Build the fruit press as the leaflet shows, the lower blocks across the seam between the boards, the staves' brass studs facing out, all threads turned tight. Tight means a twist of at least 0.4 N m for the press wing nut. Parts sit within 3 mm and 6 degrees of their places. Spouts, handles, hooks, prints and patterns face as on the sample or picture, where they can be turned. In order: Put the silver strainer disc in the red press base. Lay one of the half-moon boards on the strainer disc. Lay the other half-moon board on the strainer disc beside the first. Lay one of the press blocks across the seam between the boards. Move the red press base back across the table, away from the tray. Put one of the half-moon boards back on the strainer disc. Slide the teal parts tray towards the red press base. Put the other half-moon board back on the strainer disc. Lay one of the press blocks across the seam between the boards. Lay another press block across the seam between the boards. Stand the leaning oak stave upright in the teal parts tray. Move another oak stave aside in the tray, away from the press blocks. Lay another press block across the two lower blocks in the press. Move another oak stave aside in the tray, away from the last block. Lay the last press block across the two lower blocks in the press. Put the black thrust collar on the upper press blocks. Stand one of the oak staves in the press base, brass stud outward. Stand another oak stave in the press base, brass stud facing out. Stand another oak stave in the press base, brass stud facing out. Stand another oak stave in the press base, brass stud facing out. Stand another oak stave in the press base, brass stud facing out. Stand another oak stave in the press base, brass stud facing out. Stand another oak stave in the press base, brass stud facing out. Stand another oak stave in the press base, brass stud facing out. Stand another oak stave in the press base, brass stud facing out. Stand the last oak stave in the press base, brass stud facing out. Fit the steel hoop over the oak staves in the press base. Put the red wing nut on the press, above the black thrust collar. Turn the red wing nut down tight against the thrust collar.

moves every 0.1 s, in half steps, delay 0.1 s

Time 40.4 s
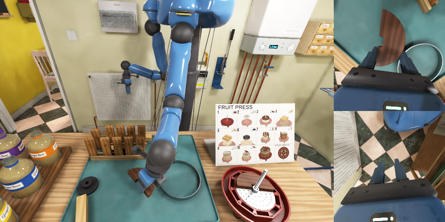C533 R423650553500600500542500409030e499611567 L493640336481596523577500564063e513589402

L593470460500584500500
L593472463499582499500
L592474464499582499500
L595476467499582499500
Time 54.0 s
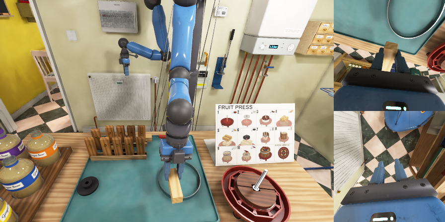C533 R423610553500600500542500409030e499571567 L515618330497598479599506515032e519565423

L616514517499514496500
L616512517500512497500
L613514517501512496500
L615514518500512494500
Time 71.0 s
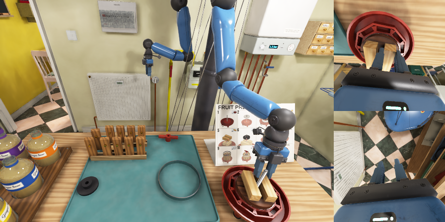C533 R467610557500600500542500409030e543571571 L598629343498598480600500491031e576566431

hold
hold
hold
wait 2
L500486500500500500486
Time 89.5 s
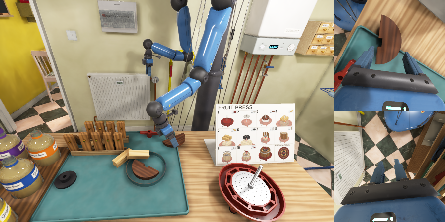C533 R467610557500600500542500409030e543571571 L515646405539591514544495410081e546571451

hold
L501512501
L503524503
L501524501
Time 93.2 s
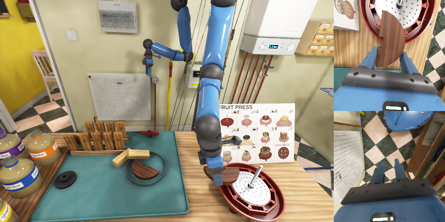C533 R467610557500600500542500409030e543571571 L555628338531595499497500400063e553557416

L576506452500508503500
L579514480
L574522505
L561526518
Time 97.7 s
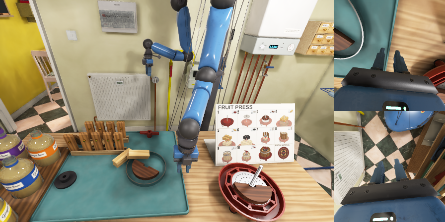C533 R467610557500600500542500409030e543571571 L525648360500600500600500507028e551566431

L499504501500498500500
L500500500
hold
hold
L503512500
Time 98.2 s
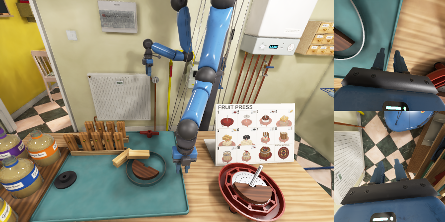C533 R467610557500600500542500409030e543571571 L524649360501600500600499509028e551566431

L503524500
L503524500
L503516500
L501508499
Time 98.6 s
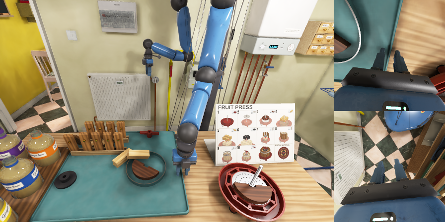C533 R467610557500600500542500409030e543571571 L525653360501600500600499509028e550565430

L500502500
hold
L500500503500500500472
hold
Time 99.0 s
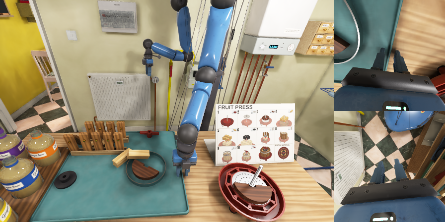C533 R467610557500600500542500409030e543571571 L525654360501600500600499509028e550564429

L500500500
hold
hold
hold
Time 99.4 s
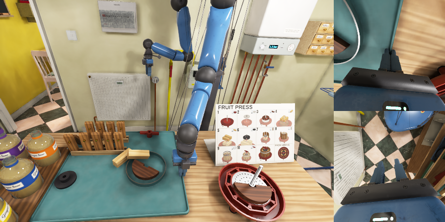C533 R467610557500600500542500409030e543571571 L525654360501600500600499509006e550564429

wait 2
L504500499
L507500499
L508500497
L511500497
L516500499
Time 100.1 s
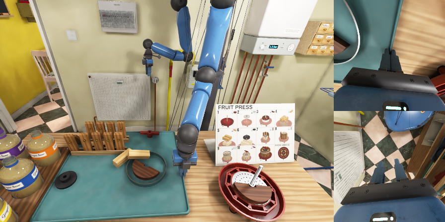C533 R467610557500600500542500409030e543571571 L525654360500600500600500509006e550565429

L520500497
L521500496
L525500494
L528500494
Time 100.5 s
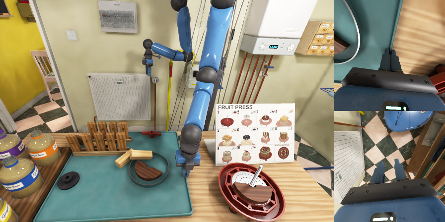C533 R467610557500600500542500409030e543571571 L529654359500600500600500509006e552565429

L531500494500500500500
L534500494
L534500494
L534498494
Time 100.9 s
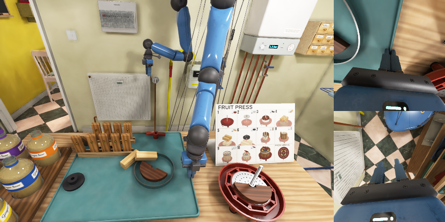C533 R467610557500600500542500409030e543571571 L535654358500600500600500509006e554565430

L532498493
L532498493
L530498493
L527498496
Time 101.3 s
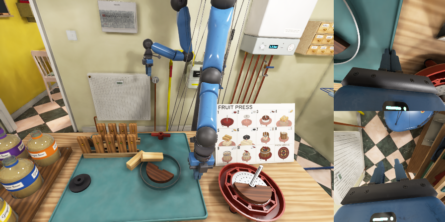C533 R467610557500600500542500409030e543571571 L542654357500600500600500508006e557565429

L524498496
L521498496
L518498496
L514498497
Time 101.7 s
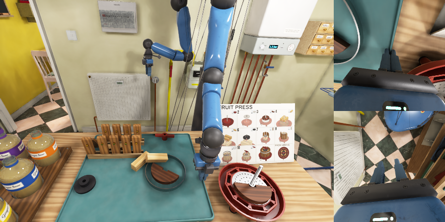C533 R467610557500600500542500409030e543571571 L547654356500600500600500508006e558565429

L511498497
L508498497
L507498499
hold
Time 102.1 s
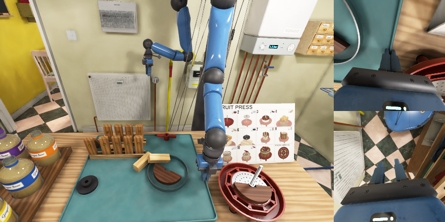C533 R467610557500600500542500409030e543571571 L550654355500600500600500508006e559565428

hold
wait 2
L503498500500500500511
hold
hold
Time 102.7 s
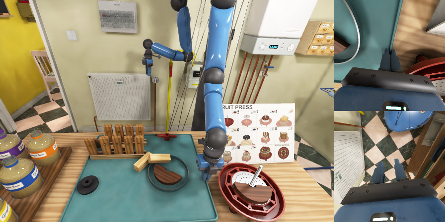C533 R467610557500600500542500409030e543571571 L550654355500600500600500508006e559565428

hold
hold
hold
L499500501
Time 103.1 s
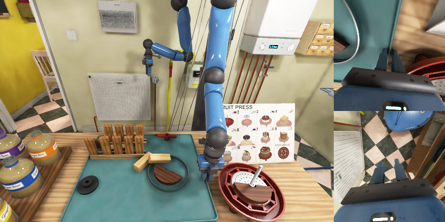C533 R467610557500600500542500409030e543571571 L551654355500600500600500508017e560565428

hold
hold
hold
hold
L500486500500498500500
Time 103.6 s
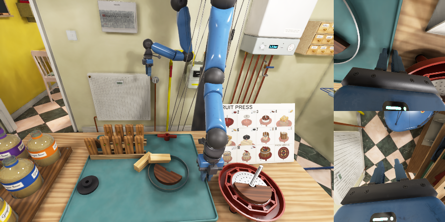C533 R467610557500600500542500409030e543571571 L550654355500600500600500508017e559565429

L499470501501494499500
L490466507506478500500
L482468516511460503500
L477466517517444506500
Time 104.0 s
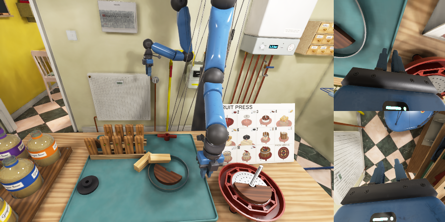C533 R467610557500600500542500409030e543571571 L549648356499600503598500520017e559566430

L477464514518434507540
L489462506518432510540
L503466497517432514540
L514484489514438514540
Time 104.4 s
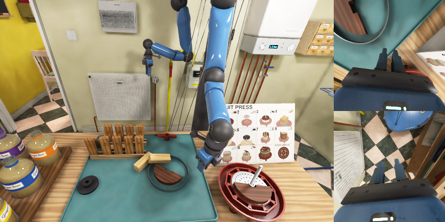C533 R467610557500600500542500409030e543571571 L545640358488598514577500564022e560565428

L518504487511448511540
L513516490507462510528
L506520494503476506500
L501512499501488501500
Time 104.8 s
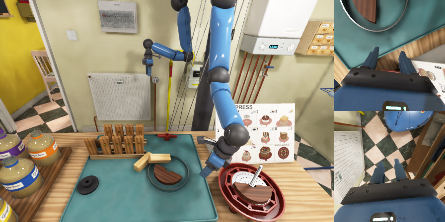C533 R467610557500600500542500409030e543571571 L548642356475596514550500587062e564564425

hold
hold
hold
L500500500
hold
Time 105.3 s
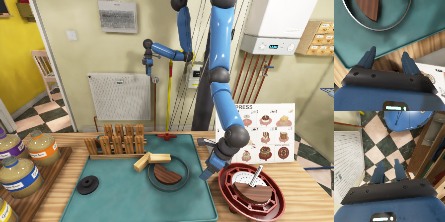C533 R467610557500600500542500409030e543571571 L548642356474596514547500588072e564563424

hold
hold
B504499500
B510496500
B518493500
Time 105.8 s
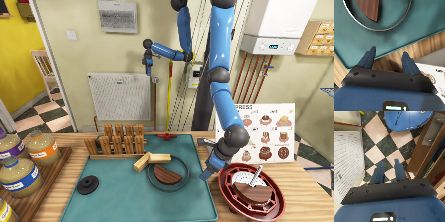C533 R467610557500600500542500409030e543571571 L548642356474596514547500588072e563563424

B525491500
B530490500
B534488500
B537487500
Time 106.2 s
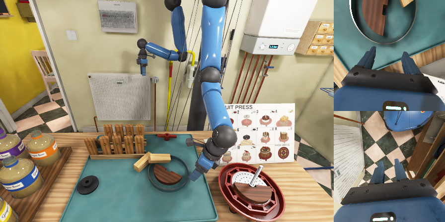C533 R454610555500600500542500409030e532571570 L535642355474596514547500588072e553563423

B538486499
B537487499
B534488500
B531489500
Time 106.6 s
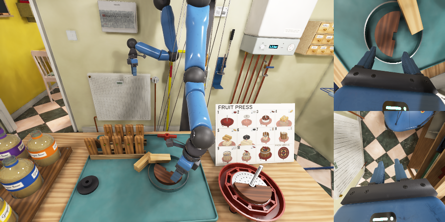C533 R436610554500600500542500409030e515571568 L517643353475596514547500588072e535563422

B527490500
B522492500
B515495500
B508497500
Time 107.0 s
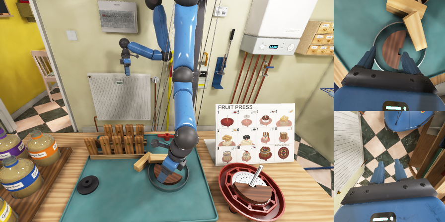C533 R424610553500600500542500409030e502571567 L505643352475596514547499588072e522563421

hold
hold
hold
hold
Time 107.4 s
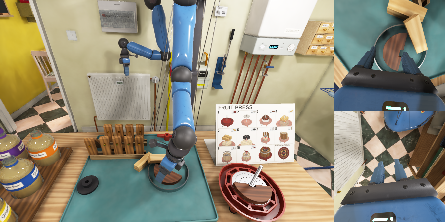C533 R424610553500600500542500409030e500571567 L505642352474596514547500588072e520563421

hold
hold
L510502501
L524506501
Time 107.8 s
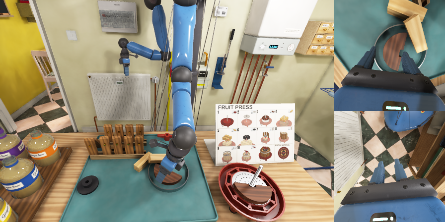C533 R423610553500600500542500409030e500571567 L504643352474596514547500588072e520563421

L534512500
L535514498
L525514500
L513512501
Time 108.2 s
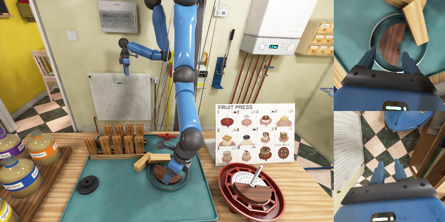C533 R424610553500600500542500409030e500571567 L511645352474596514547500588072e522563420

L506508500
hold
L500500500
hold
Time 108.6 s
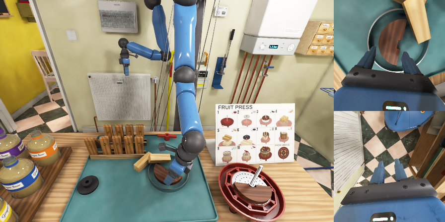C533 R423610553500600500542500409030e500571567 L513647352474596514547500588072e523562419

hold
hold
L497516500
L497530500
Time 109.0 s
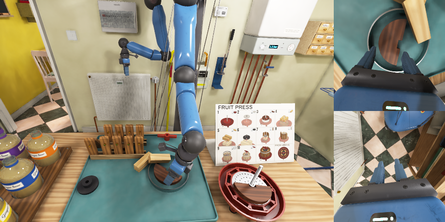C533 R424610553500600500542500409030e500571567 L513647352474596514547500588072e523562419

L497528500
L500520500499500501500
hold
hold
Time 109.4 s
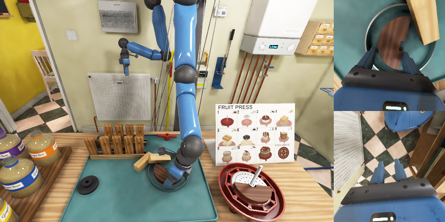C533 R424610553500600500542500409030e500571567 L512653352474596514547500588072e523560415

L500500500
L499500501500500500460
L500500500500500500460
L500500500500500500460
hold
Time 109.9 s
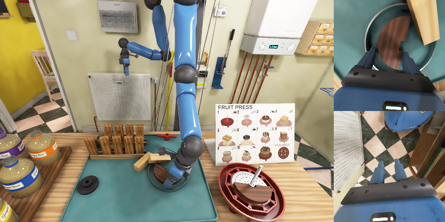C533 R424610553500600500542500409030e500571567 L512653352474596513547500588072e523560415

L500498500500500500460
L500500500500500500490
L500500500500500500490
L500500500500500500490
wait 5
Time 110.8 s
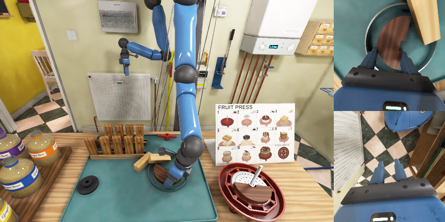C533 R424610553500600500542500409030e500571567 L512653352474596513547501588063e523560415

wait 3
L503488500
L504474499500504500500
L513462493501516501500
L527454484501534501500
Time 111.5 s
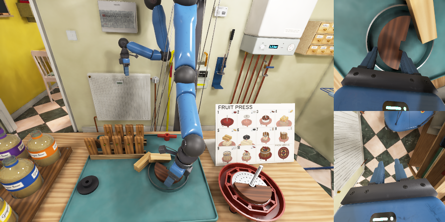C533 R424610553500600500542500409030e500571567 L513650352474596514550501587063e523561417

L544448479500552500500
L555446481501566499500
L561446487501576499500
L564450493500578500500
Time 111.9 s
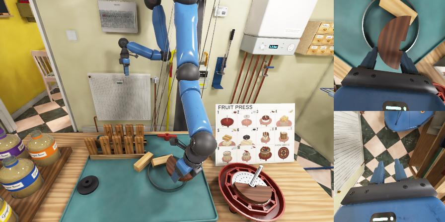C533 R424610553500600500542500409030e500571567 L523638348483596524581500559063e526556410

L562456500500578500500
L562460505500578500500
L564464510500578500500
L565470511500578500500
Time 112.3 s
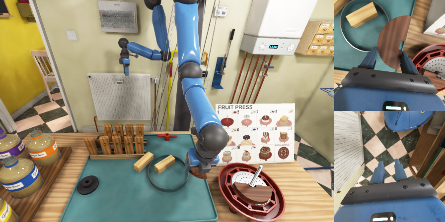C533 R424610553500600500542500409030e500571567 L537629348499596529600501503063e528555408

L567478510500578500500
L568482508500578500500
L569488507501578499500
L572494501501580499500
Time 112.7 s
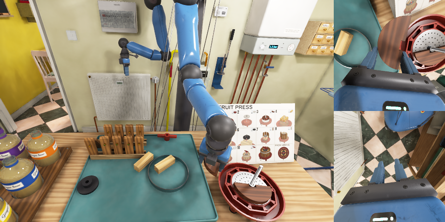C533 R424610553500600500542500409030e500571567 L552624350515596525584501446063e529558413

L574502500500578500500
L572512501500578500500
L574522503499578499500
L572530504499576499500
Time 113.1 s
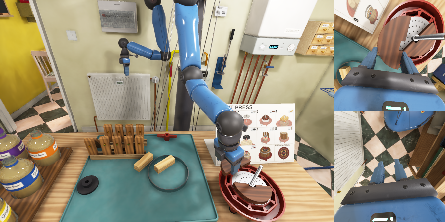C533 R424610553500600500542500409030e500571567 L568626351526596512539501408063e532562420

L565534505500568500500
L552536504500554500500
L534532503500536500500
L516524501499520499500
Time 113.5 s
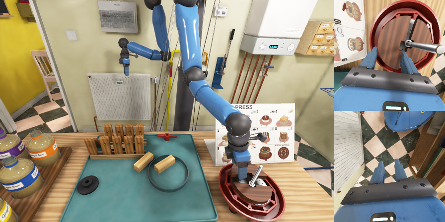C533 R424610553500600500542500409030e500571567 L581634352529596499494501400063e535565426

L503514500499510499500
L500504500
hold
L500498500
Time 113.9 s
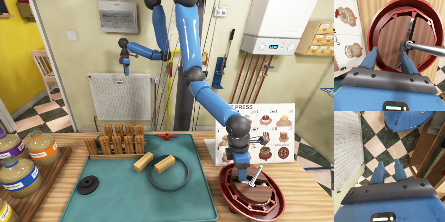C533 R424610553500600500542500409030e500571567 L582636352529596496487500401063e536565427

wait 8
L501498501
hold
hold
hold
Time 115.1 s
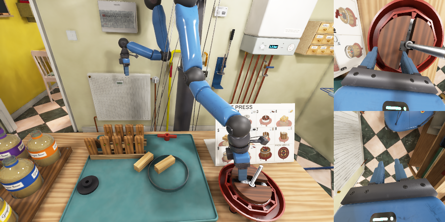C533 R424610553500600500542500409030e500571567 L582636352529596496488500401063e536565427

L500506500
L499512499
L499510499
L500508500500500500510
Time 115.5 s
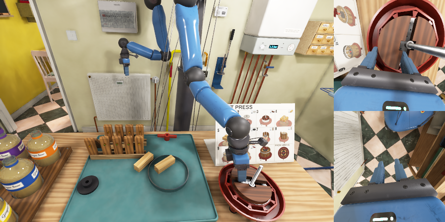C533 R424610553500600500542500409030e500571567 L582638352529596497488500401063e536565427

L500504500500500500508
hold
hold
hold
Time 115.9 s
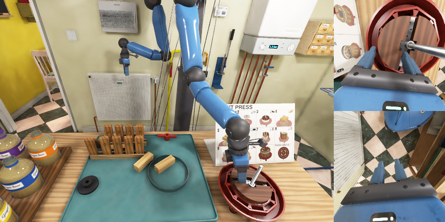C533 R424610553500600500542500409030e500571567 L582639352529596497488500401073e536565426

L500498500492500500500
L500494500483500503500
L501492501477500503500
L501490501475500503500
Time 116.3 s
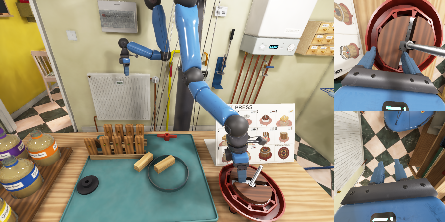C533 R424610553500600500542500409030e500571567 L582638352528595489488492401071e535566430

L500492497480500503500
L501494493487500501500
L501498487
L501500484
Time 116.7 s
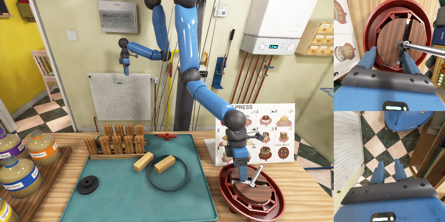C533 R424610553500600500542500409030e500571567 L582636351527593476488479403071e534569436

L501500482
L503500486
hold
L500498497
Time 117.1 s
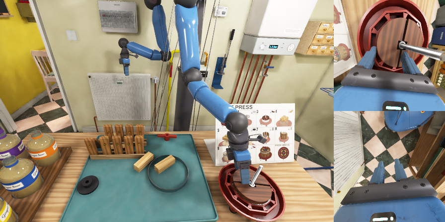C533 R424610553500600500542500409030e500571567 L583636347527593476488479403071e535568434

hold
hold
L501492510
L499484518
L485484518501496501500
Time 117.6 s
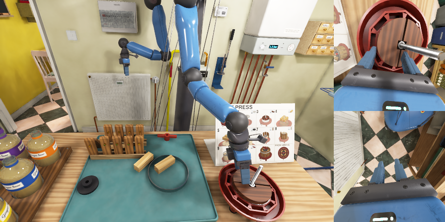C533 R424610553500600500542500409030e500571567 L583635348527593476488479403071e534568434

L466486514503492503500
L446486514504488504500
L428484516506484506474
L410484520506476508500
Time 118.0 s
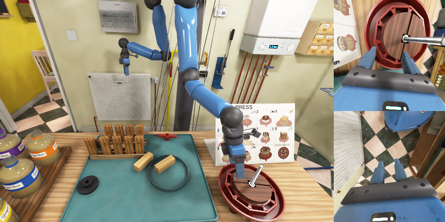C533 R424610553500600500542500409030e500571567 L576632352526594479494480402071e531570438

L397482522506470511500
L390480523509466514500
L386480522509464517500
L388484522507464516500
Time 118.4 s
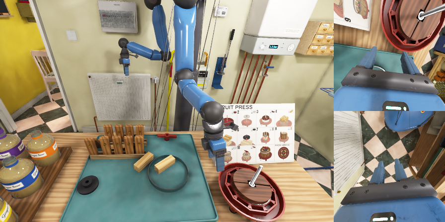C533 R424610553500600500542500409030e500571567 L554628356522597489516485402061e525571441

L393488520506466517500
L390490517506466517500
L386490519504466518500
L387490517503468517500
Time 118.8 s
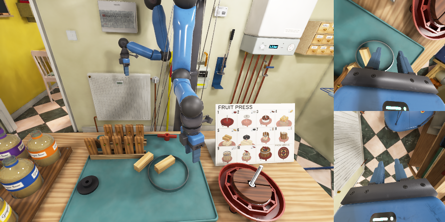C533 R424610553500600500542500409030e500571567 L530625360513599498543492410045e521572441

L395492517503470514500
L410494514500478511500
L428500510500484508500
L452504506500490506500
